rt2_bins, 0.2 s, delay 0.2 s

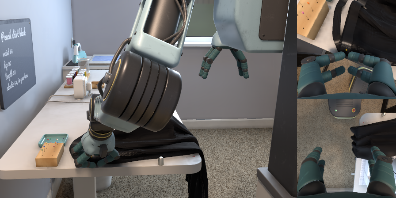R 410 22 241, 0 0 -100, 0 100 0, 112, tips 19 -66 131, 19 66 131, -19 66 131, -19 -66 131. L 273 422 16, 46 19 -86, 38 -92 0, 5, tips 19 11 109, 19 -10 109, -19 -10 109, -19 10 109. Camera -519 335 425, 96 -8 -27, -8 -100 1

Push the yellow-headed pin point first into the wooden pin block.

0 128 128 128 128 128 128 0 128 128 128 128 128 128 128 128 128 128 128 128 129 129 125 128 128 128 243 128 128 128 128 128 128 128 128 128 128 128 128
